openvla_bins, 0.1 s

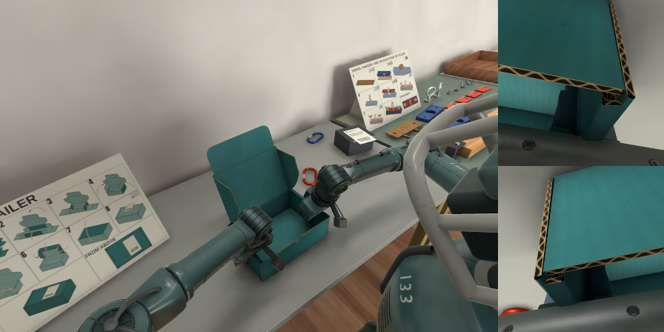R 189 161 792, -10 61 79, -82 39 -41, 10. L -7 252 700, -10 62 78, -82 39 -41, 9. Base. Camera 633, -10 -80 -59

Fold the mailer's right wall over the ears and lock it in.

128 128 128 128 128 128 22 128 128 128 128 128 128 0 128 128 128
